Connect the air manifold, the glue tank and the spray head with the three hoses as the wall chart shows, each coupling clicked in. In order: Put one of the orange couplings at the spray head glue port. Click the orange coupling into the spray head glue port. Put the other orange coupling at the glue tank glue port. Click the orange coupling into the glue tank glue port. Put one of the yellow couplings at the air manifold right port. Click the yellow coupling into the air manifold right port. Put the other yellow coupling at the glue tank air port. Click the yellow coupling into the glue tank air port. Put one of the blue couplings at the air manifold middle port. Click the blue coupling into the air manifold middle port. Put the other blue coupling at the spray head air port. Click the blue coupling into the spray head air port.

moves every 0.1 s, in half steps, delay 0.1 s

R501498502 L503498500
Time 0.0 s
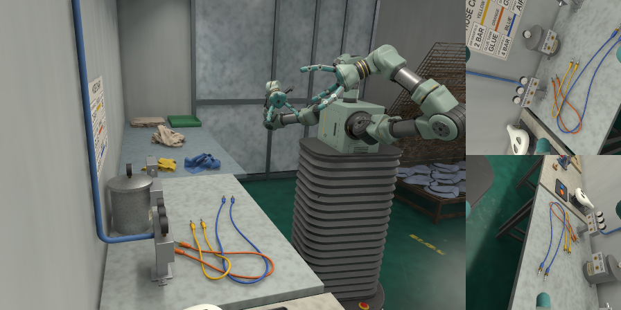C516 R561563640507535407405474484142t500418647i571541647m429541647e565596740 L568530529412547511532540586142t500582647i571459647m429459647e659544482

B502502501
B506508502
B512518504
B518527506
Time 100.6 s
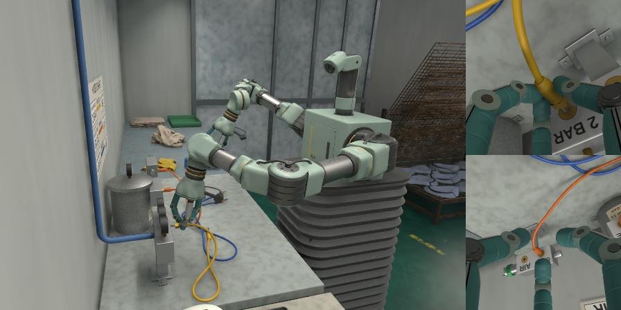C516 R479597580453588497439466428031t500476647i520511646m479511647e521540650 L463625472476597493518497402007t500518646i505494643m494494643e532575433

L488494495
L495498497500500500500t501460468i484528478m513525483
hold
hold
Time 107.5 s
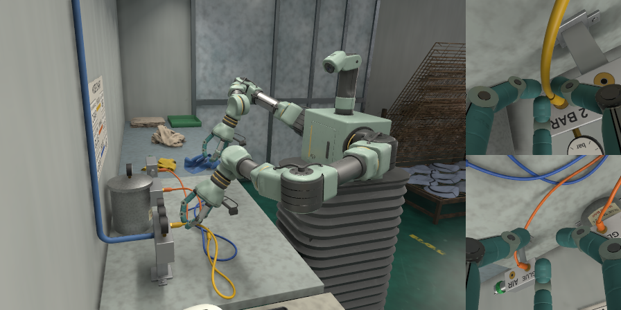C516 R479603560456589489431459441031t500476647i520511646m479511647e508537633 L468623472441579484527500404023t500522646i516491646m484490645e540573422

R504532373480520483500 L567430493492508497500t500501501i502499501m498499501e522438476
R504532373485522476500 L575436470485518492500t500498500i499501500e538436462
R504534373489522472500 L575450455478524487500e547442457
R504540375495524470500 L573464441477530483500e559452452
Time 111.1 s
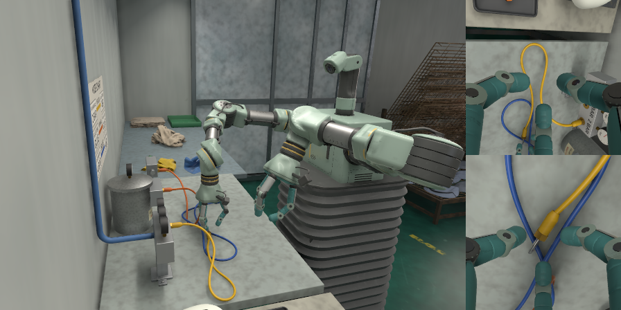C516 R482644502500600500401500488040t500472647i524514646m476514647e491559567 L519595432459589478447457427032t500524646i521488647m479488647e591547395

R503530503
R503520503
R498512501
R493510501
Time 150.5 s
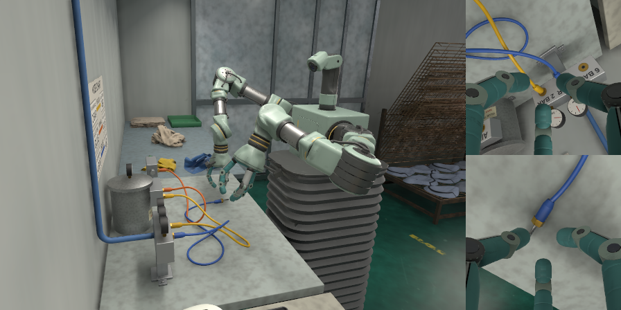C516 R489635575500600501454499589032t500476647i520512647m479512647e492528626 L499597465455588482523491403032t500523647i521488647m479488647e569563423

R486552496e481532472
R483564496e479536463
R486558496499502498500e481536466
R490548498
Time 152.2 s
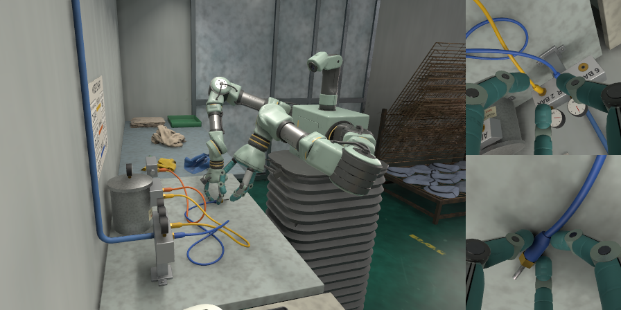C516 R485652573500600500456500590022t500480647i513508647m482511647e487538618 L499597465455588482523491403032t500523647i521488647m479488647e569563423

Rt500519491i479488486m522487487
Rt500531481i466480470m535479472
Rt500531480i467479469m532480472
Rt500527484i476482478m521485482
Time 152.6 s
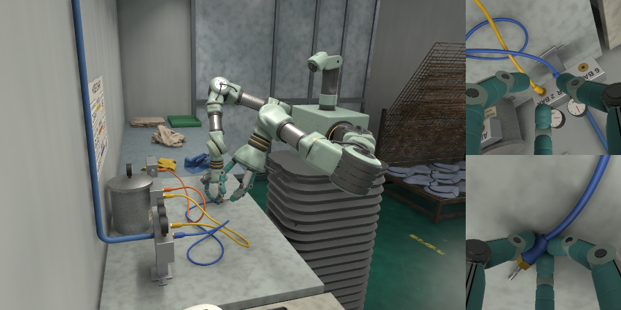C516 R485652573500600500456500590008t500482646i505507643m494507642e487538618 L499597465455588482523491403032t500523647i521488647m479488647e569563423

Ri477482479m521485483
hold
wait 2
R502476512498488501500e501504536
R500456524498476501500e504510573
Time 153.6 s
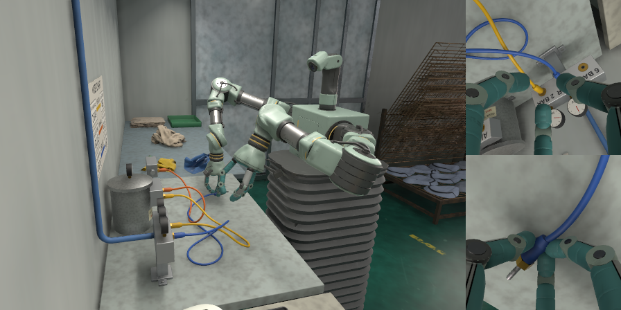C516 R484644580500600499433501574008t500483646i505508643m494507642e489543640 L500597465455588482523491403032t500523647i521488647m479488647e569563423

R480474575500428500500t500532478i471478469m527481473e529564612
R480474575500428500500t500535475i468477465m530479469e534544592
R479476571501426502500e534530576
R478476566501426502500t500534476
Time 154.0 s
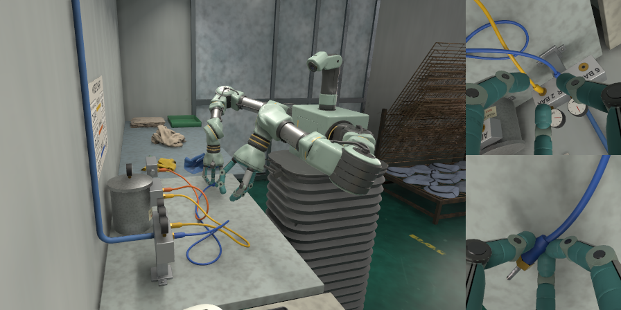C516 R480639594501600499408501539007t500483646i505508643m495507642e495552659 L499597465455588482523491403032t500523647i521488647m479488647e569563423

R474474559500426500500
R470474554500428500500
R466474550500428500500
R464474547501426502500
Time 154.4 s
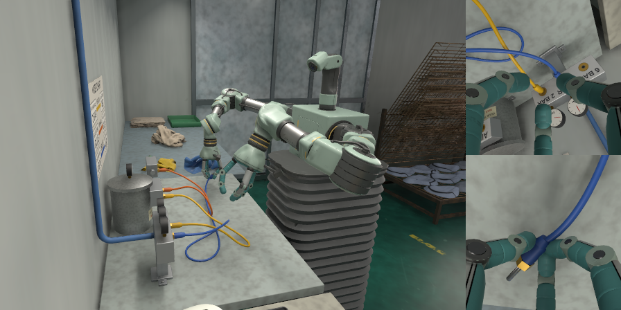C516 R476635603501600499400501501007t500483646i505508643m495507642e500554666 L499597465455588482523491403032t500523647i521488647m479488647e569563423

R462474545501426502500
R463472542500426500500
R461472541500426500500
R462472538500426500500
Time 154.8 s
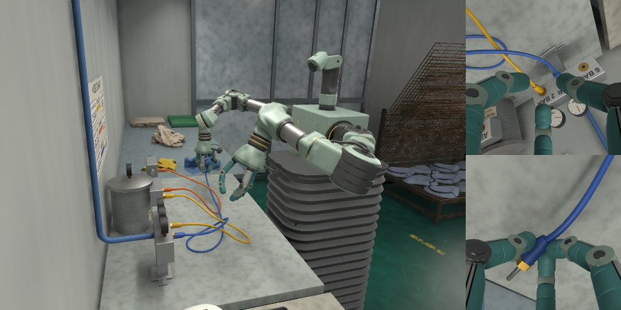C516 R469631611500600499409500458007t500483646i505508643m495507642e503555671 L499597465455588482523491403032t500523647i521488647m479488647e569563423

R462476532501428502500
R461478525501428502500
R459478514501426502500
R457480505500426500500
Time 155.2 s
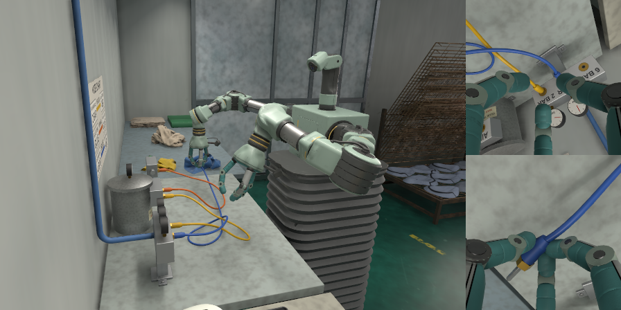C516 R461627618500600500440500420007t500483646i505508643m495507642e504557672 L499597465455588482523491403032t500523647i521488647m479488647e569563423

R457482492502426499500
R454486486500428500500
R456484480501426502500
R453486479501428502500
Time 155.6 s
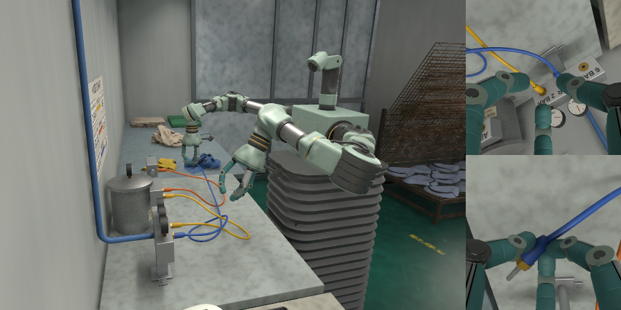C516 R454624617501600500476501403007t500483646i505508643m495507642e501558668 L499597465455588482523491403032t500523647i521488647m479488647e569563423

R452488478501430502500
R445492476500434500500
R438498477500444500500
R432502476500454500500
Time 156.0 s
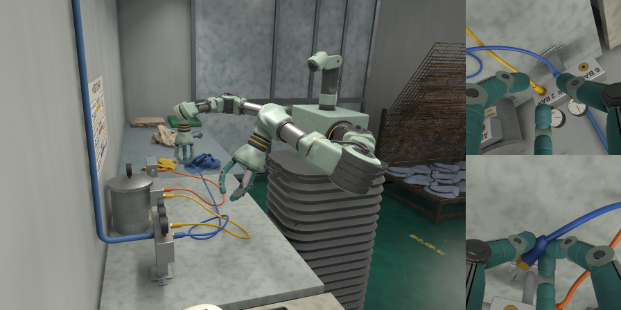C516 R445623613501600501518501402007t500483646i505508643m495507642e496560661 L499597465455588482523491403032t500523647i521488647m479488647e569563423

R438506479500468500500
R449506483498478501500
R469504492
R487500498500496503500
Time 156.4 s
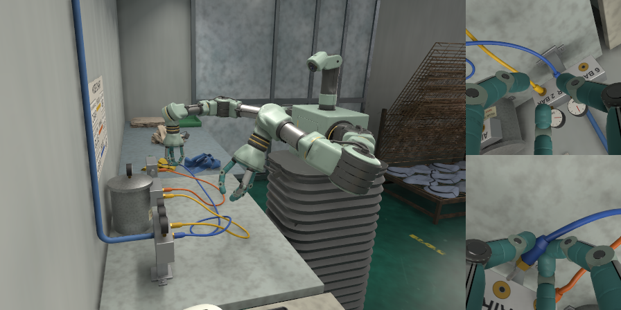C516 R432624609501600501541500409007t500483646i505508643m495507642e489563650 L499597465456588482523491403032t500523647i521488647m479488647e569563423

hold
hold
hold
R497496497502500499500
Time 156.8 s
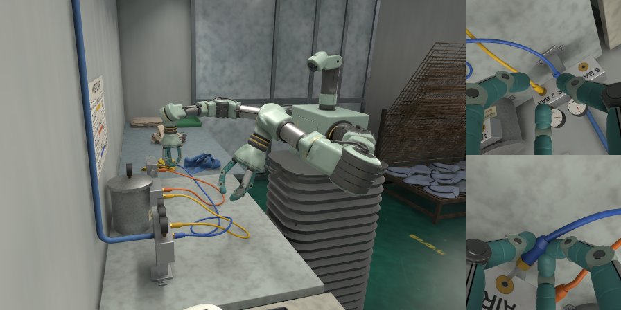C516 R431624609500600501542500409007t500483646i505508643m495507642e489563650 L499597465455588482523491403032t500523647i521488647m479488647e569563423

R491496492502500496500
R487496490
R486498493
R489498496
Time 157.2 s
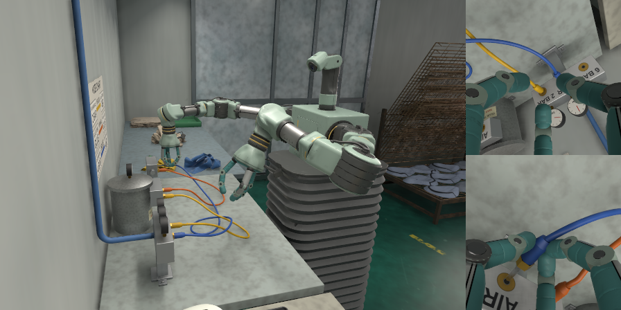C516 R429624608502600501542500409007t500483646i505508643m495507642e487563646 L499597465455588482523491403032t500523647i521488647m479488647e569563423

R490496498
hold
hold
hold
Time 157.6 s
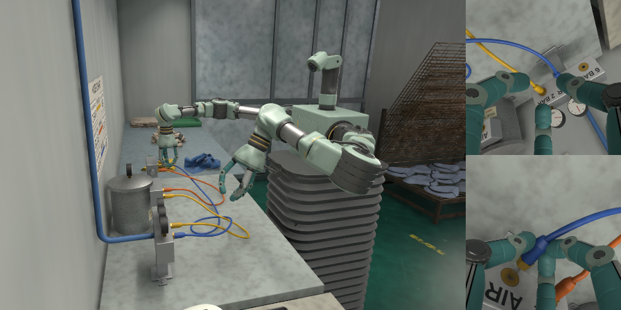C516 R428624607502600501542500409007t500483646i505508643m495507642e487564644 L499597465455588482523491403032t500523647i521488647m479488647e569563423

R501496502496500511500
R501496502493500522500
R504496502490500532500e525502560
R504494502490500532500
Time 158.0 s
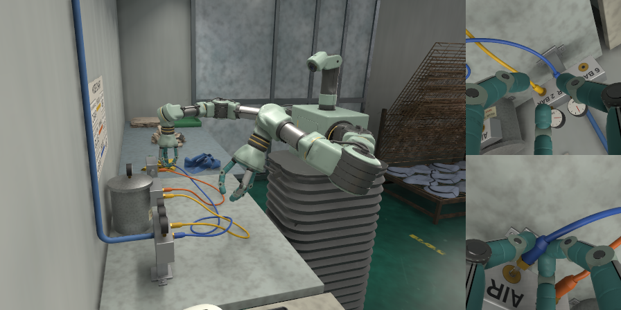C516 R427625607492600498542502409007t500483646i505508643m495507642e489564650 L499597465456588482523491403032t500523647i521488647m479488647e569563423

R500492500493500522500
R495492497
R489494496500500503500
R488494495500500500500
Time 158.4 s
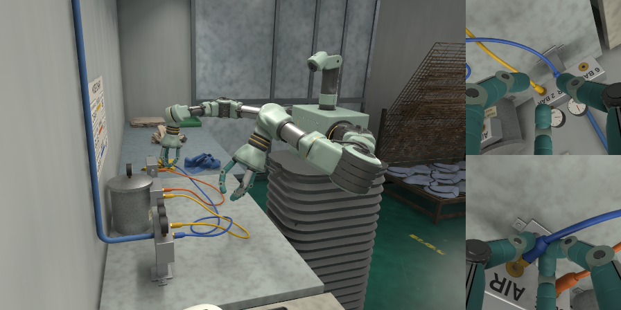C516 R427624607483599496542503409007t500483646i505508643m495507642e491564654 L500597465455588482523491403032t500523647i521488647m479488647e569563423

R488494495
R488492495
R489494496
hold
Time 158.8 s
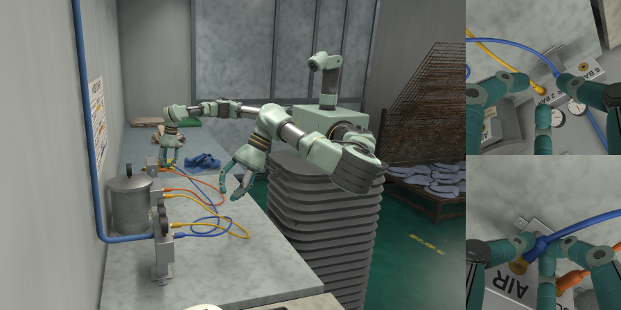C516 R425624607484599496542503409007t500483646i505508643m496507642e491564653 L499597465455588482523491403032t500523647i521488647m479488647e569563423

hold
hold
hold
R503494500496504514500t500527484i474481475m523483478
R510496502489508528500t500510496i490493493m509494494
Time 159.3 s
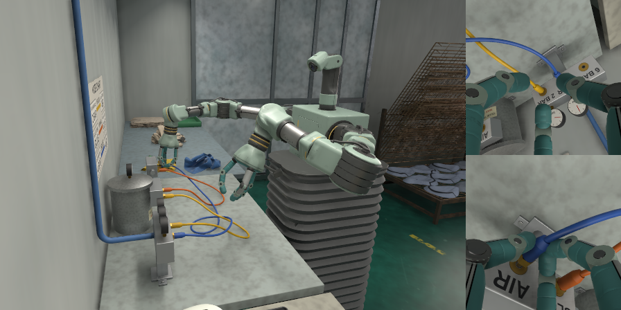C516 R425624607484599496542503409007t500483646i505508643m496507642e491565653 L499597465455588482523491403032t500523647i521488647m479488647e569563423

R517498504484512537500t500499500i501500500m499500500
R523500509483512538500t500498500i501501500m498501500
R530502511483512538500t500497499i502501500m498502500
R534502513481512537500t500497500i503501500m497502500
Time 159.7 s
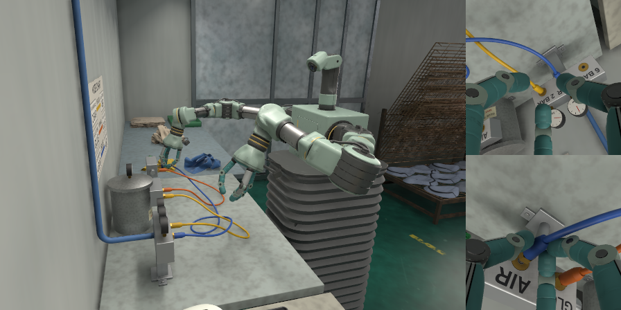C516 R426624607464593490535503406012t500481646i507509644m493508643e498568666 L499597465456588482523491403032t500523647i521488647m479488647e569563423

R536504511481512537500t500497500i508503501m495502501
R536504511485510534500t500499500i512503502m492502502
R528504508490506525500i515501503m492501503
Ri515500503m493501503
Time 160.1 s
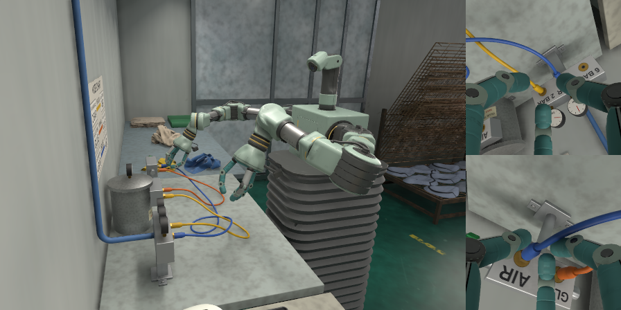C516 R431625609443581484528501404022t500478646i512513644m487510644e507572676 L499597465455588482523491403032t500523647i521488647m479488647e569563423

Rt500499501i512499503m495501502
Ri509499502
Ri506499501
Rt500504500i500499500m502498500
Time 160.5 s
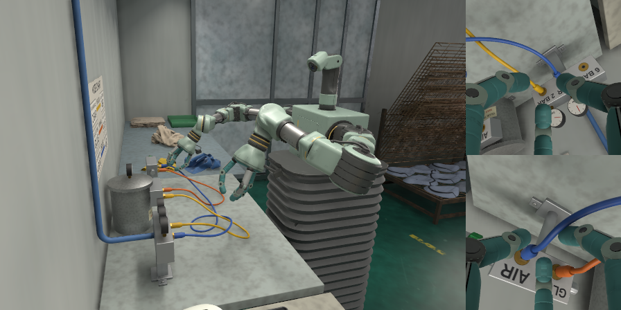C516 R432625609441579483527500404032t500477647i524512647m481511646e508573677 L499597465456588482523491403032t500523647i521488647m479488647e569563423

Rt500506500i495498500m504497500
Ri494498499
R500496500t500506500i493498499m504498500
R497496500t500506500i493497499m504498500
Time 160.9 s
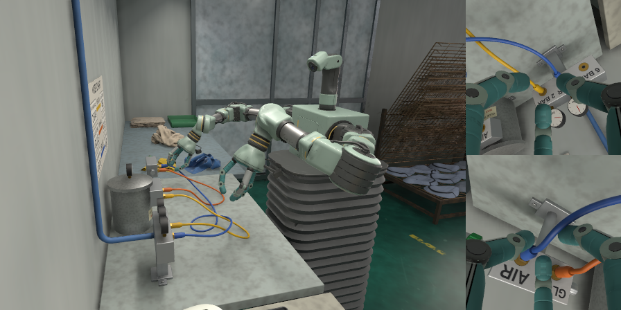C516 R433625609441579483527500404024t500483647i521511647m484509647e508573677 L499597465455588482523491403032t500523647i521488647m479488647e569563423

R496496498t500506500m504498500
Rt500506500i495497500m504497500
R499498498t500506500i495497500m504497500
Rt500506500i494497500m505497500
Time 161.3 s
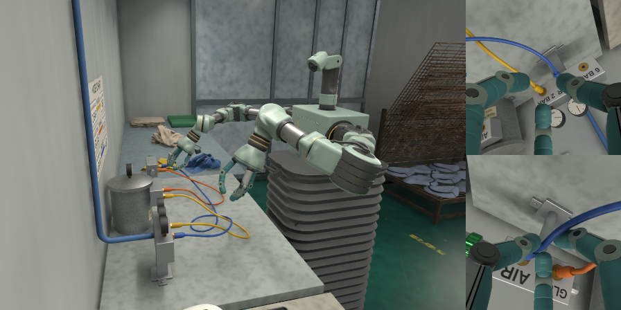C516 R432625609441579483527500404014t500489647i517510648m488507647e507573676 L499597465455588482523491403032t500523647i521488647m479488647e569563423

R497498500t500507499i493496499m506497499
R496498498t500503499i497498499m507496499
Rt500509496i490493495m509494495
R495498497t500523486i473483481m526484480
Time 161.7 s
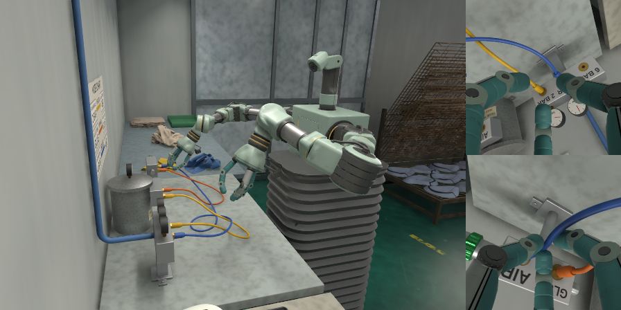C516 R432625609441579483527500404011t500491648i516510649m490507649e507573676 L500597465455588482523491403032t500523647i521488647m479488647e569563423

R490498498t500534474i460476464m538477462
R485498495t500537469i458475457m542474452
R479498494i461476460m541473453
R475500492t500535471i463476462
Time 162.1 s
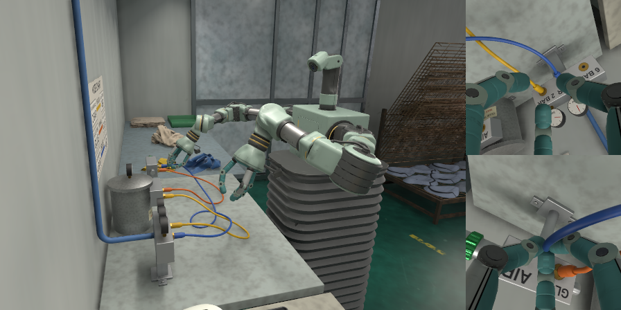C516 R431625609441579483527500404004t500495646i509508644m492509648e507572676 L500597465455588482523491403032t500523647i521488647m479488647e569563423

R471502491i464475463
R465502490t500534472
R461502488
R460504490
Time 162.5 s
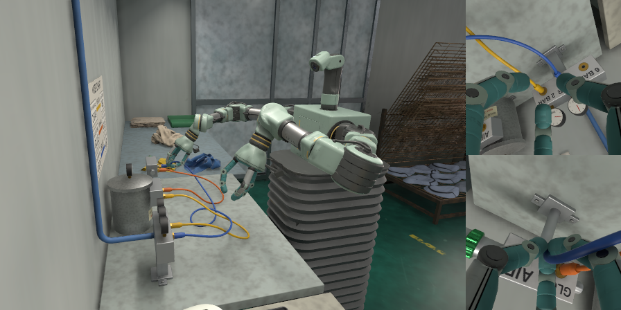C516 R429624609442580484527500404003t500496645i508509643m493509647e505572674 L500597465455587482522491403032t500523647i521488647m479488647e568563423

R458504488m540472454
R456504488
Rt500533474i465475466m538473457
Rt500530477i468480472m534477464
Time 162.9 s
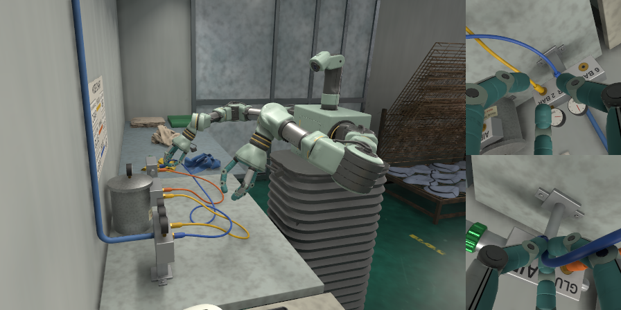C516 R426623608441579484527500404000t500496646i508507643m494506646e503572672 L500597465455587482523491403032t500523647i521488647m479488647e568563423

R486516493t500527481i471482478m531479470
R493516495t500524485i475484483m527481476
R497516497t500520488i479486488m523484481
Rt500517491i484489492m519487486
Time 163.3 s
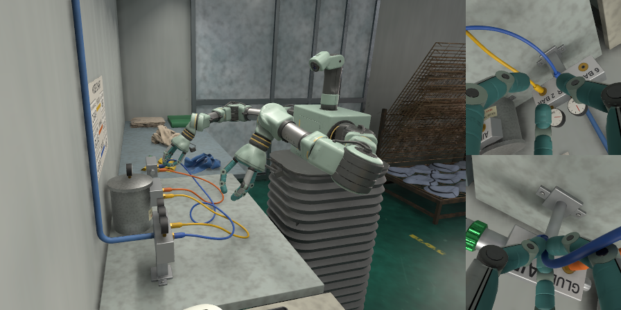C516 R426623608440579484527500404000t500495646i509506643m494506647e504572673 L500597465455588482523491403032t500523647i521488647m479488647e568563423

Rt500513493i488492495m514490490
Rt500509496i494495499m509493494
Rt500507497i496497500m506494496
R495514497
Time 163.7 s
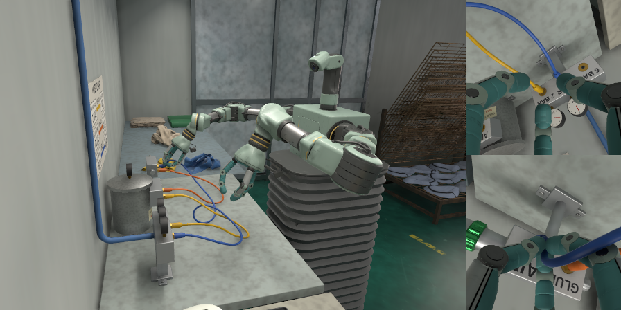C516 R426623608440578484527501404001t500494647i509506643m493506647e504572673 L500597465455588482523491403032t500523647i521488647m479488647e568563423

R500510497
R506508500
R510504502
R511502504
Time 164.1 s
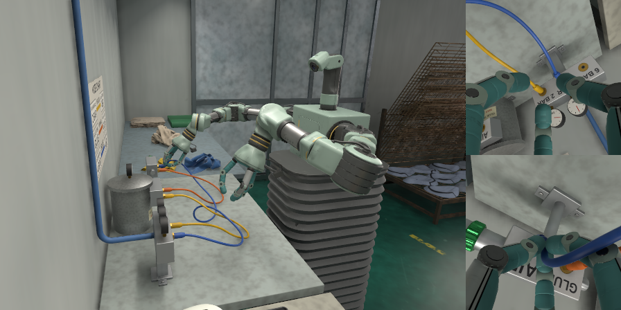C516 R427623607440579483527500404002t500494647i509506643m493506647e504572673 L499597465455588482523491403032t500523647i521488647m479488647e569563423

R511500504
Ri494496499m508494495
Rt500510495i493496498m509493494
Rt500511494i492495497m510493493
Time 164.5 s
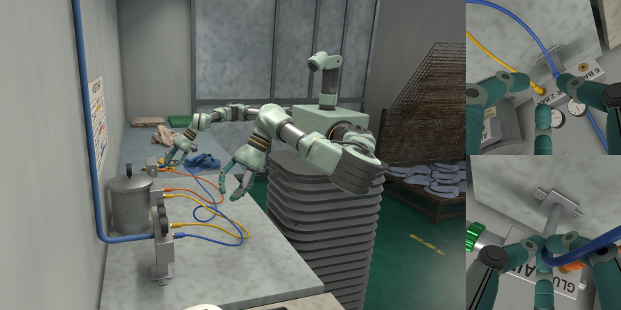C516 R428623608440578483527500404002t500493648i510505644m493505647e505572674 L499597465456588482523491403032t500523647i521488647m479488647e569563423

Rt500512493i491495496m511493492
Ri490495496m511492492
R503498500t500505496i496498499m505496495
R503496500t500489499i508505502m491504499
Rt500480499i517511503m480511500
R503494500t500477499i518512503m478512501
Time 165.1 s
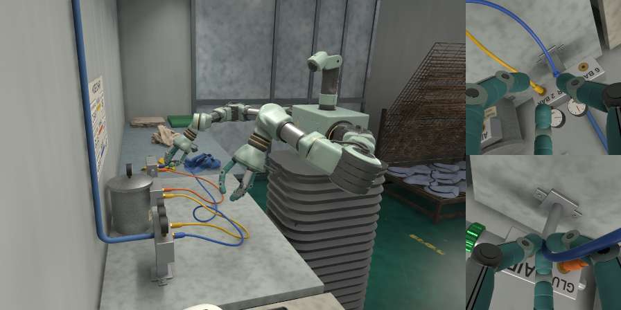C516 R428623608441579483527500404018t500483647i516509645m487508646e505572674 L499597465455588482523491403032t500523647i521488647m479488647e569563423

Ri514509501m485509501
R503494500t500493500i506503500m493504500
R511484501m498501500
R525468502i499499500
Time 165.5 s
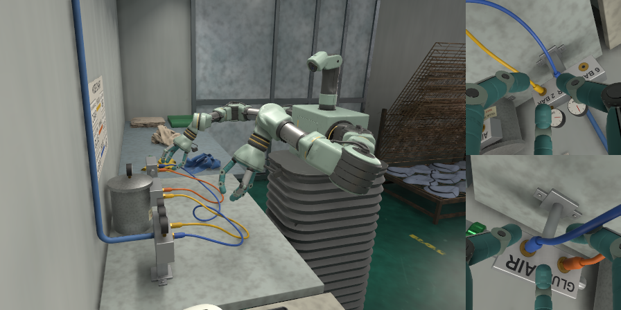C516 R428622608441579483527500404049t500467647i529517647m472516646e505572674 L499597465455588482523491403032t500523647i521488647m479488647e569563423

R544446505503500500500
R560430509504502499500
R573422514510502494500
R581420518515504487500e511444507
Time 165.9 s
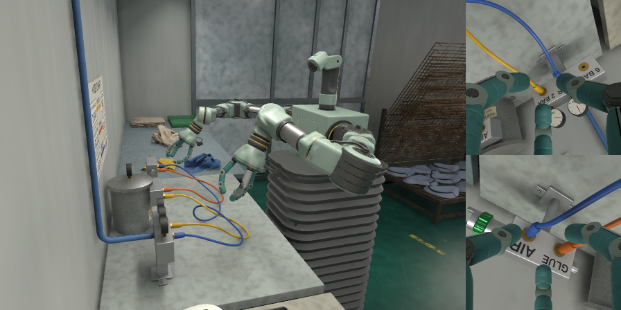C516 R437612609441580486527502404049t500468647i528516647m472516646e509567678 L499597465455588482523491403032t500523647i521488647m479488647e569563423

R579426519521504485500
R572436517523506483500
R559450513520504486500
R543464511514504488500
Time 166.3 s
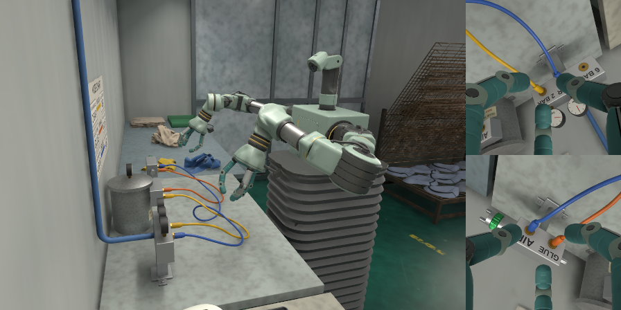C516 R450601613448586497525512404049t500468647i528516647m472516646e510557678 L499597465455588482523491403032t500523647i521488647m479488647e569563423

R525478508
hold
hold
hold
